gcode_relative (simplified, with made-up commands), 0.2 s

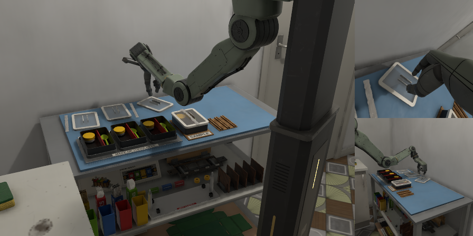R 711 -246 915, -1 1 -100, 7 -100 -1, 18, tips 19 30 149, 20 82 150, 8 52 89, -14 48 80. Base. Camera -414 986 1599, 55 -70 -45, -78 -62 1

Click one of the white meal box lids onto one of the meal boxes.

G91 G1 X1.5 Y-8.8 Z-13.3 A0.1 B-0.3 C-3.2 S17.6
